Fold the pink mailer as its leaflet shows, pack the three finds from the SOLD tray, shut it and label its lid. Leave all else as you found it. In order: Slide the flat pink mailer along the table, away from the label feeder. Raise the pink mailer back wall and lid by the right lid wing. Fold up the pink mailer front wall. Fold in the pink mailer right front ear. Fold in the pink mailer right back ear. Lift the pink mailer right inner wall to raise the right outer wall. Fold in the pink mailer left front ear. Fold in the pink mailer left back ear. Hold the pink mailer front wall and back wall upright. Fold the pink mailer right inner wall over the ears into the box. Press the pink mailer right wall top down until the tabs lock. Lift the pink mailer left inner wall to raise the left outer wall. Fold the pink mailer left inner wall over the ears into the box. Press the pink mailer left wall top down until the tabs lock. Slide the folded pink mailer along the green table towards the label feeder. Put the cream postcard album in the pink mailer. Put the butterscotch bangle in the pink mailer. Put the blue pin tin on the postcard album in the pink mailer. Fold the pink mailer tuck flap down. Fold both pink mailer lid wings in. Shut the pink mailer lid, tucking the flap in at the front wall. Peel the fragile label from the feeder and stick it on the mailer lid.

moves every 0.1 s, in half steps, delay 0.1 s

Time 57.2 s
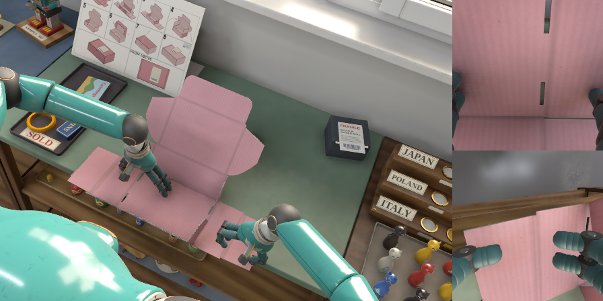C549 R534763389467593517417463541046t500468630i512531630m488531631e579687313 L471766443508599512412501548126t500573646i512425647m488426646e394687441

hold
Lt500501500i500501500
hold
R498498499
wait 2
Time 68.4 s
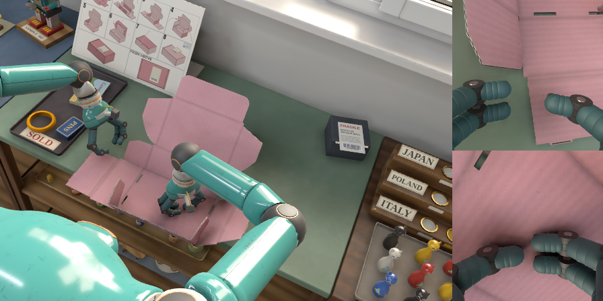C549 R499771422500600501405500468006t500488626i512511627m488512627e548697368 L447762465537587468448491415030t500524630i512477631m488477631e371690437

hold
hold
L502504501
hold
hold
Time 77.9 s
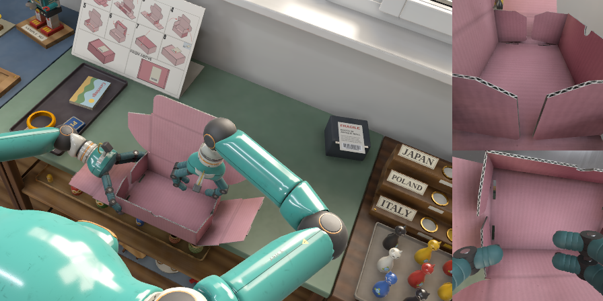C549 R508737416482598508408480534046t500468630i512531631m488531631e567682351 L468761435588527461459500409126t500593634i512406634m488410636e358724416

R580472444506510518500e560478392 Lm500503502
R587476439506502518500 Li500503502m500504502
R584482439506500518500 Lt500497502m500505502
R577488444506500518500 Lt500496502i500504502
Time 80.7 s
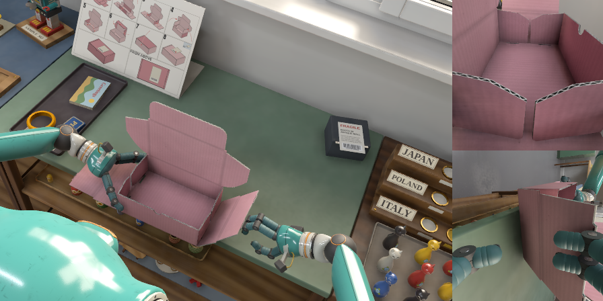C549 R537751396418543538461410518046t500468630i512531631m488531631e576703305 L468761435588527461459500409126t500590636i512414638m488415639e358724416

R441494555504502511500e482544539 Lt500502497i500496497m500497497
R435496550500502503500e487524538 Li500497498
R434498542496500492500e496502540 Lt500501499
R438500533492500481500e503482541
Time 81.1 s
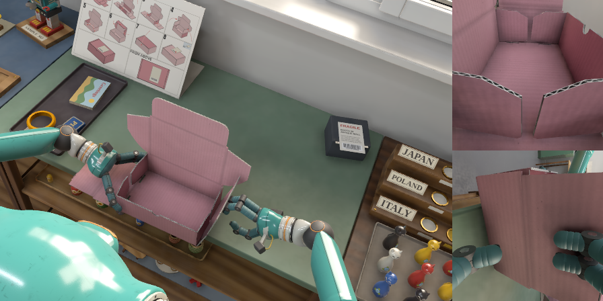C549 R526749407415536539467407515046t500468630i512531631m488531631e573709312 L468761435588527461459500409126t500592634i512410635m488412637e358724416

R453500524488500473500e510462539
R473504515486500466500e511448537
R484510508484500465500 Lt500498501i500502501
R486510504484500465500 Li500502502m500501501
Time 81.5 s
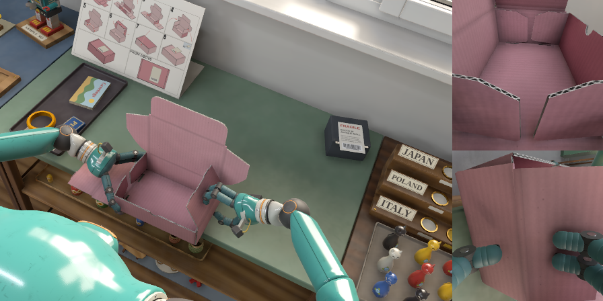C549 R516750412425557535448418523045t500468630i512530630m488530630e575699322 L468761435588527461460500409126t500594633i512408634m488411636e358724416

R488512503483500464500m500502501 Li500503502
R490512500481500462500
R493514499483500464500i500501501 Lt500498502
R493514499483498464500 Li500504503m500502501
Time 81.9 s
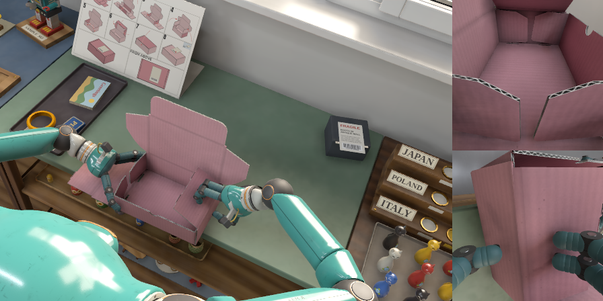C549 R514752413443578527429437533045t500468630i512530630m488530630e575690331 L468761435588527461460500409126t500594633i512408635m488411636e358724416

R494516498483498464500 Lt500497502
R494518498481500462500m500502502 Li500504503
R494522495481500462500i500501502 Li500505503
R495524493484500462500e472482562 Lt500497502
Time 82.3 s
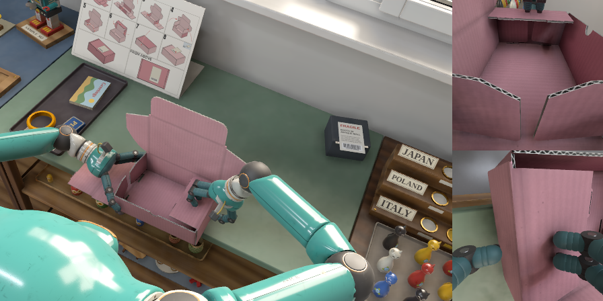C549 R513755413466593516416462539046t500468630i512531630m488532631e571686343 L468761435588527461459500409126t500593633i512408635m488412637e358724416

R498528493484500465500 Li500505503
R498530493485500468500m500499500
R499530494487500472500m500498499 Li500504502m500501501
R499530494487500474500i500499500
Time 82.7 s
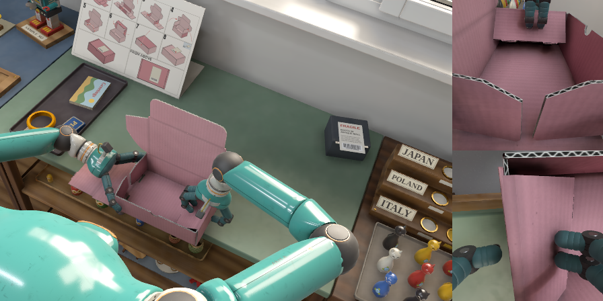C549 R513760412487599507410485541048t500468630i512532631m488533632e566684352 L468761435588527461459500409126t500592634i512410636m488412637e358724416

R501522496491500480500
R500512497i500499499m500499499 Li500502501m500500499
hold
Lt500499501
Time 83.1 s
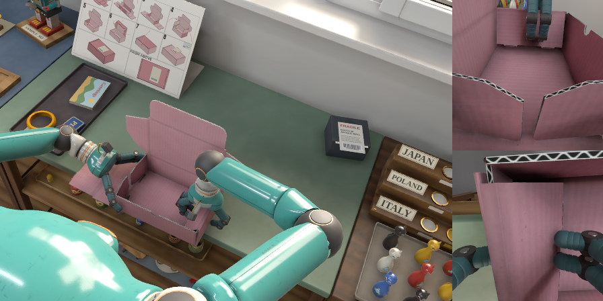C549 R513764411500600500409500542046t500468630i512532631m488531630e561685358 L468761435588527461459500409126t500592634i512412637m488413637e358724416

Rm500499500 Li500501500m500499500
Ri500499500
Li500500501
L498498499i500499500
hold
Lt500501500
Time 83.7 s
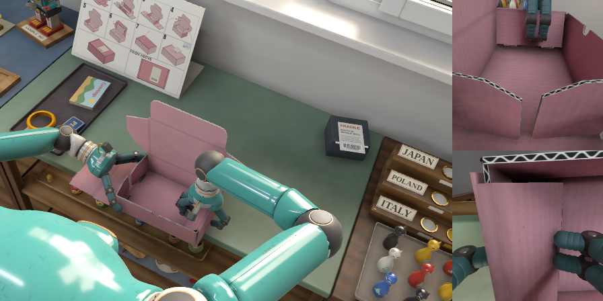C549 R513764411500600500409500542046t500468630i512531631m488531630e561685358 L468761435588527461459500409126t500591635i512410636m488411637e358724416

Lt500501500
hold
R500502500501500498500t500503500 Lt500500499i500499499
R502502497508500496500m500500501
R505500494515500494500t500505500
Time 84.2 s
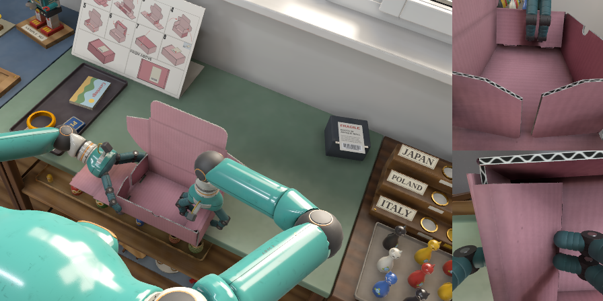C549 R513764411501600502409500542045t500469630i512531631m488531630e561685358 L468761435588527461459500409126t500592634i512410636m488411637e358724416

R506500492519500492500t500505500 Lt500501499m500498499
R503502492520500491500t500502500 Li500498499m500497498
R503502492520500491500t500504498i500495498m500495498
R506502492517500491500t500508496i500490497m500491497 Lm500498499
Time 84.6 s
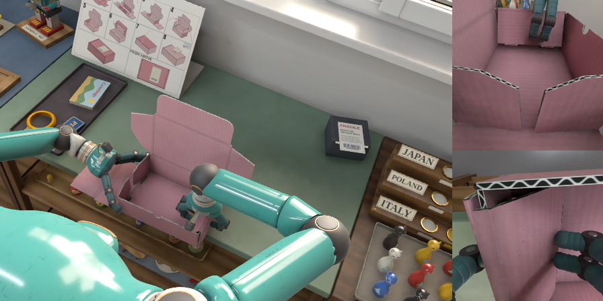C549 R514764409508598518409500542041t500473630i512531631m488530631e565685354 L468761435588527461459500409126t500593633i512408635m488409635e358724416

R505502494516500492500t500512494i500486495m500488495 Lt500501500
R502500494515500494500i500488496m500491497 Lm500499500
R502500494513500493500t500509497i500490497m500493498 Lm500499500
R502500494513500493500t500507499i500492499m500495500
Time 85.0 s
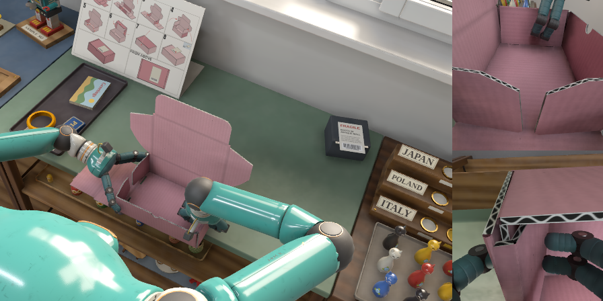C549 R515764408513595527409500542022t500482625i512522628m488520627e566686352 L468761435588527461459500409126t500594633i512408635m488408635e358724416

R502500494513500493500t500507499i500492499m500494499
R502498494513500493500t500508497i500490498m500493498
R501498496t500510496i500489497m500492498
R502500497503500500500t500511494i500489496m500492497
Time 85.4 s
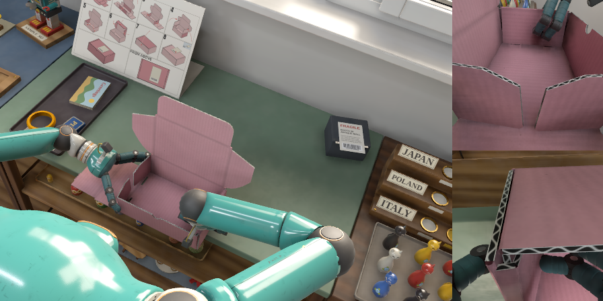C549 R515764407517592536409500542020t500482628i512521629m488518628e566687351 L468761435588527461459500409126t500594633i512408635m488407635e358724416

Rt500512494i500488496m500491496
R501500498
R501500498m500491496
R501500498
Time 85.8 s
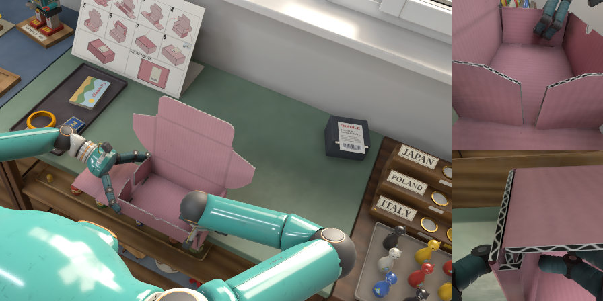C549 R516764407517591537409500542017t500484629i512519630m488516628e567688350 L468761435588527461459500409126t500594633i512408635m488407635e358724416

R501500498t500512494i500489496m500491496
R501500498
R501500498m500490495
hold
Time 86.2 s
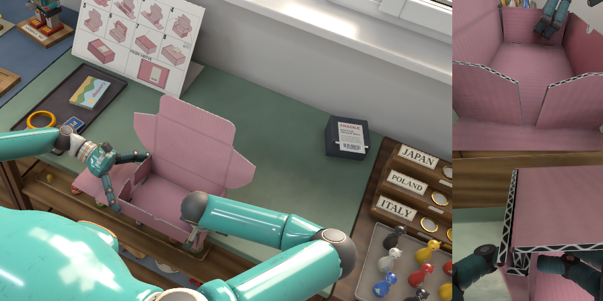C549 R516764407517591537409500542013t500486628i512517629m488515628e567687349 L468761435588527461459500409126t500594633i512408635m488407635e358724416

Rt500511494i500491497m500490495
hold
Lt500499500
Rt500511494i500492497m500490495
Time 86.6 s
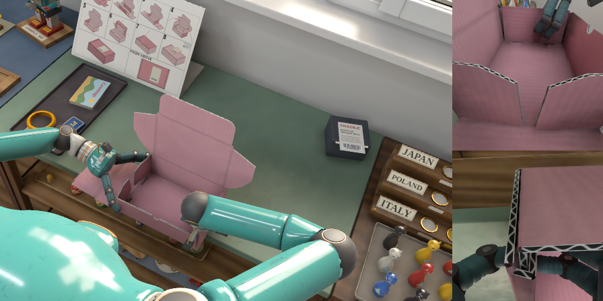C549 R516764407517591537409500542009t500487628i512514629m488513628e567687349 L468761435588527461459500409126t500594633i512408635m488407635e358724416

hold
hold
Rt500510495i500493498m500490495
hold
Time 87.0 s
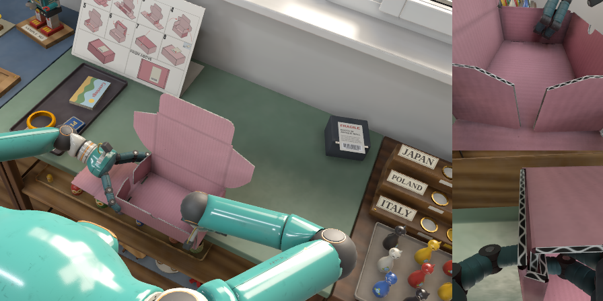C549 R516764407517591537409500542005t500490628i512512629m488511628e567687350 L468761435588527461459500409126t500594633i512408635m488407635e358724416

Rt500510495i500493498m500489494
hold
Rt500511495i500492497m500488493
hold
Lt500505495i500493496m500494496
Lt500509493i500490494m500491494
hold
Rm500487491 Lm500495497
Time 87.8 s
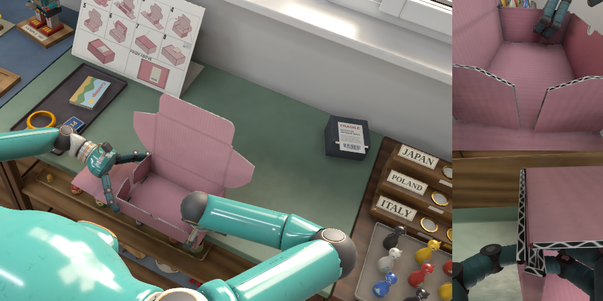C549 R516764407517591537409500542004t500490629i512512630m488511628e567687350 L468761435588527461459500409126t500598629i512403632m488403632e358724416

hold
Lt500500499
hold
L502498497
L500496497500502500500
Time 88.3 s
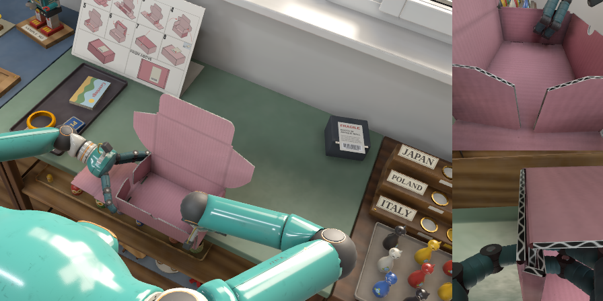C549 R516764407517591537409500542004t500490629i512512630m488511628e567687350 L468761434588527461459500409126t500601626i512399629m488397629e358724416

L478490508
L455482521
L445480525
L450480522
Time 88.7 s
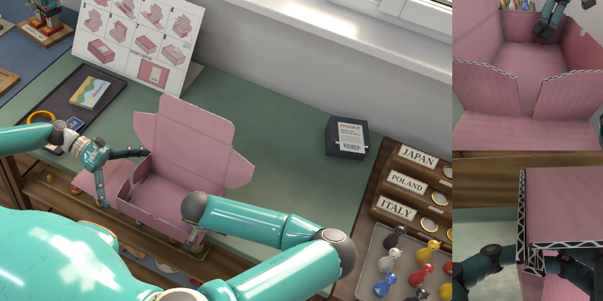C549 R516764407517591537409500542004t500490629i512512630m488511628e567687350 L462758437588527460459501409126t500601626i512399629m488397629e355722416

Rm500486490 L469488514
hold
L500500500
hold
hold
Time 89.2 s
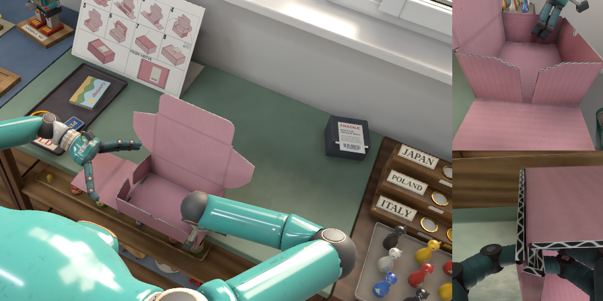C549 R516764407517591537409500542004t500490629i512512630m488511628e567687350 L456756440588527460458500409126t500601626i512399629m488398629e351720415

Lt500497503i500503502m500504503
Lt500489511i500511509m500513510
Lt500480516i500521514m500522514
Lt500477516i500523514m500524514
Rt500510495i500493497m500486489 Li500518510m500518510
hold
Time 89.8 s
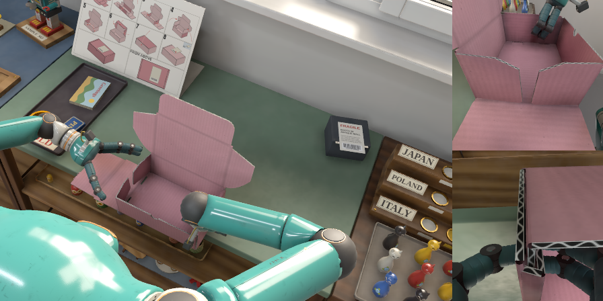C549 R516764407517591537409500542004t500490629i512512630m488511628e567687350 L456756440588527460458500409126t500584640i512416642m488417642e351720415

Lm500504502
hold
L500498500502502501500t500495500i500505500m500505500
L497488500513510500500t500495500i500505500m500505500
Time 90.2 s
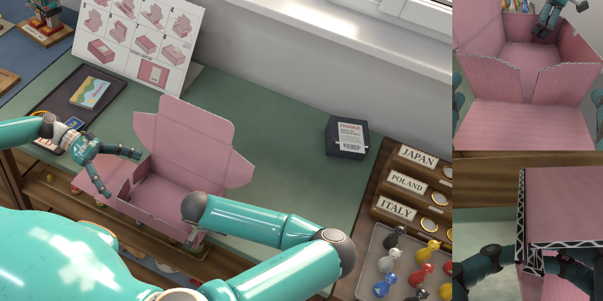C549 R516764407517591537409500542004t500490629i512512631m488511628e567687350 L456756440588527460458500409126t500575645i512426647m488426647e351720415

L497476500523520500500t500495500i500505500m500505500
L496470499528524500500t500496500i500505500m500504500
Rm500486488 L496470499530526501500t500496500i500505500m500505500
L496472499530526501500t500497500i500504500m500504500
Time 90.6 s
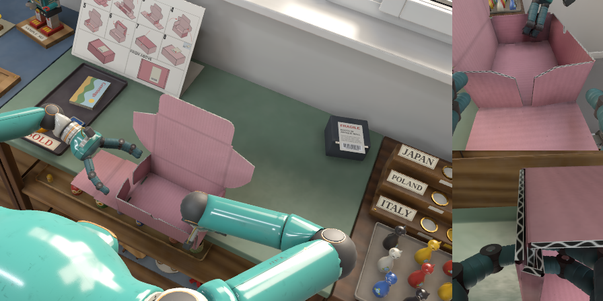C549 R516764407517591537409500542004t500490629i512511631m488511628e567687350 L456752439582533454448513416120t500569645i512432647m488432647e352716418

L496470499530526501500t500497500i500504500m500504500e509466525
L494470498528526500500t500497500i500504500m500504500
L497470498528526500500t500497500i500504500m500504500
L497472498528526500500t500497500i500504500m500504500
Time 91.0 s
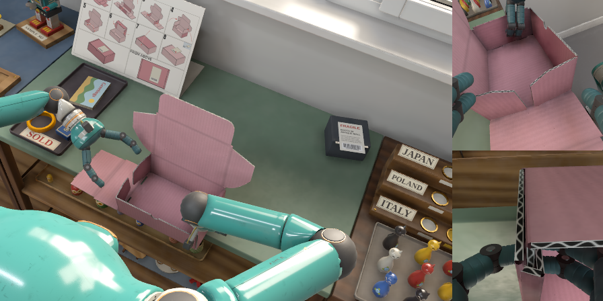C549 R516764407517591537409500542004t500490629i512511630m488511628e567687350 L454745439572546447431532435109t500564646i512439647m488439647e354708424

L497470498528524500500t500497500i500504500m500504500
L497470498530524501500t500497500i500504500m500504500
L498472496530526501500t500497500i500504500m500504500
L509480495527526501500t500496500i500504500m500504500
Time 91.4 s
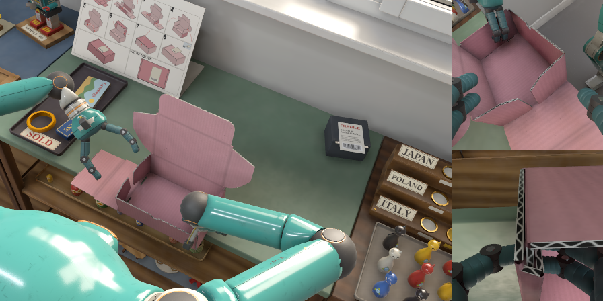C549 R516764407517591537409500542004t500490629i512511630m488511628e567687350 L454740438563556446422544454101t500561646i512443647m488443647e355704427

L525488491527526501500i500504500m500504500
L537492489530526501500t500496500i500505500m500504500
L543494488530524501500t500496500i500505500m500504500
L543496488528524500500t500496500i500505500m500505500
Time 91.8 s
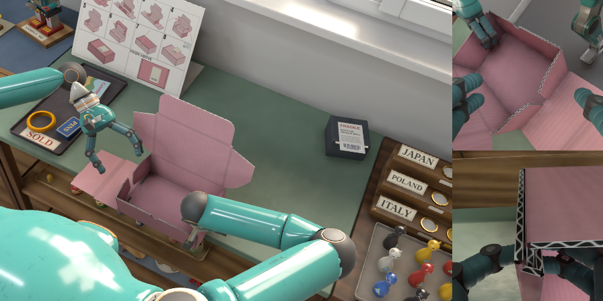C549 R516764407517591537409500542004t500490629i512511630m488511628e567687350 L458737436552568449416550481093t500557646i512447647m488447647e361701431

L543496488528526500500t500496500i500505500m500505500
L541498487528526500500t500497500i500505500m500505500e544486519
L541498487528524500500t500496500i500505499m500505500
Rt500510495i500494498m500485488 L543496488530524501500t500496500i500505497m500505498
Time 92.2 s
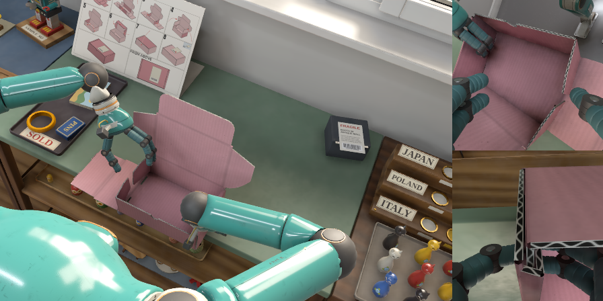C549 R516764407517591537409500542004t500490629i512511630m488511628e567687350 L468736433542580457415551512082t500552646i512454647m488453647e373698436

L544496486530526501500t500496500i500505495m500505496
L541496487528526500500t500496500i500505493m500506493
L541496487530524498500t500496500i500505493m500505493
L541496487530524498500t500496498i500504493m500504493
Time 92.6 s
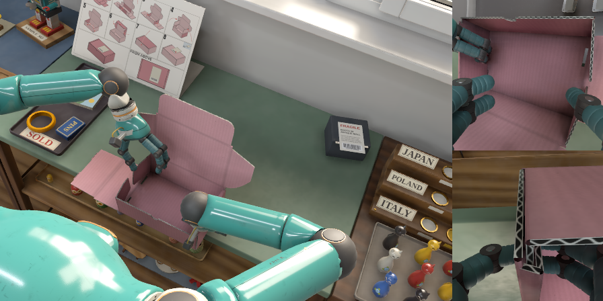C549 R516764407517591537409500542004t500490629i512511631m488511628e567687350 L476736431536587466419547536071t500548646i512460642m488460643e382696438

L541498487528524500500t500496497i500504493m500504493
L541498487530524501500t500495494i500504493m500504493
L542498485527524501500t500495493i500505495m500505494
L544502483520518501500t500495492i500505498m500505497
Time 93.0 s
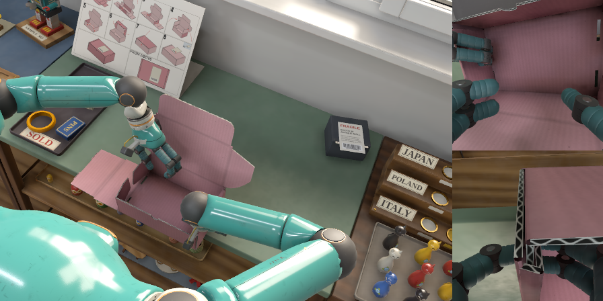C549 R516764407517591537409500542004t500490630i512511631m488511628e567687350 L485736428531593481428536559059t500542642i512466633m488466634e392694439

L545506485513512500500t500495493i500505500m500505499
L547510486510508500500t500496494i500505500m500505500
L548510484508506499500t500496495i500505500m500505500
L546510483506504499500t500496497i500505500m500505500
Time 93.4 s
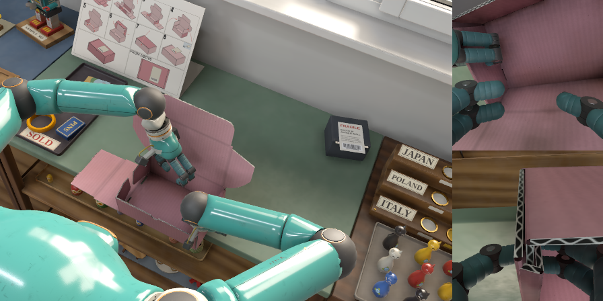C549 R516764407517591537409500542004t500490630i512511631m488511628e567687350 L496737424529595489436528571045t500535632i512473631m488472631e406693438

L548510482506504499500t500496498i500505500m500505500
L548510484506504499500t500496499i500505500m500505500
L548510484506504499500i500505500m500505500
L546510483506506499500t500494500i500505500m500505500
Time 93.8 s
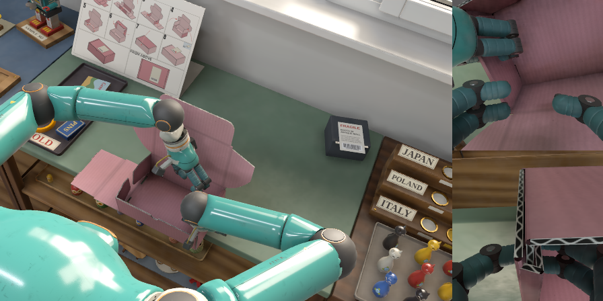C549 R516764407517591537409500542004t500490630i512511631m488511628e567687350 L505739421529595492438525574036t500531630i512478631m488477631e414693436

L546512483506506499500t500494500i500505500m500505500
L549510483506506499500t500494500i500505500m500505500e546492483
L548510484508504499500t500495500i500505500m500505500
L548510484508504499500t500495500i500505500m500505500
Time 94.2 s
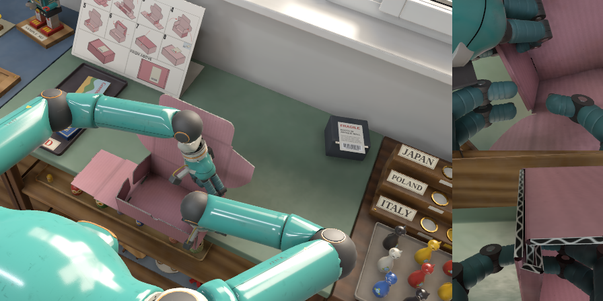C549 R516764407517591537409500542004t500490630i512511631m488511628e567687350 L515741417529596494441522578024t500525630i512484631m488483631e425693433

L544510483506504499500t500495500i500505500m500505500
Rt500509496i500494498 L527506491t500495500m500504500
Lt500495500
L500500500t500495500
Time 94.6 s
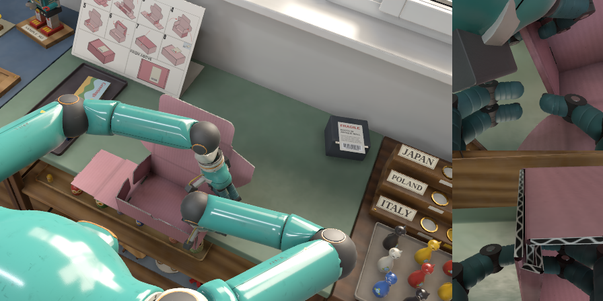C549 R516764407517591537409500542004t500490630i512511631m488511628e567687350 L524743414529596498443519580012t500518630i512489631m488489631e433692428

Lt500495500
L500502500t500500499
L500520500t500497498i500503499m500503499
L500536500t500497500i500501500m500501500
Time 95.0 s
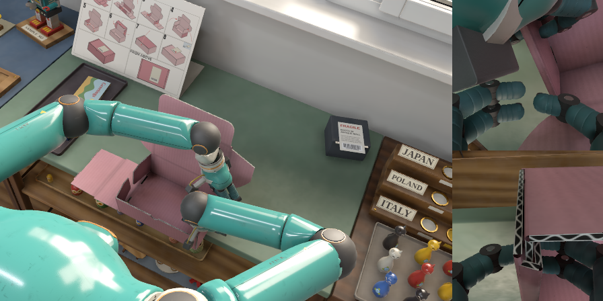C549 R516764407517591537409500542004t500490630i512511631m488511628e567687350 L524743414529596498443519580007t500514630i512490631m488490631e433692428

L500532500t500497499i500502499m500502499
L500520500t500498500i500499500m500499500
L498518499t500499500
L498518499t500500501
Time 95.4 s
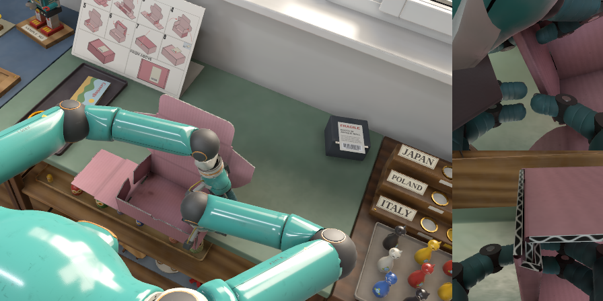C549 R516764407517591537409500542004t500489630i512511631m488511628e567687350 L524750415529596498443519580003t500511628i512491630m488491630e433696427

L500522497
L499526494t500502504
L499526494t500504505
Lt500505507
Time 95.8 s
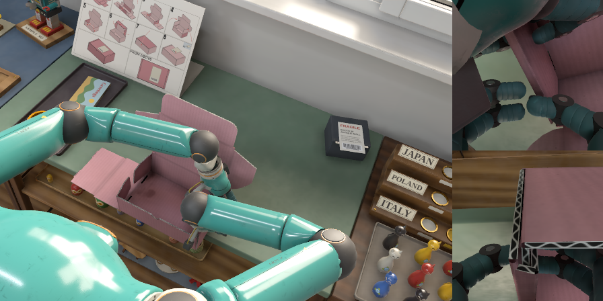C549 R516764407517591537409500542004t500489630i512511631m488510628e567687349 L524751415530596499443519580000t500508625i512490630m488490630e433696427

R499498502 Lt500507508
Lt500508509
Rt500509496i500496498m500488490 Lt500509510
R499500502t500507497i500497499m500490492 Lt500510511
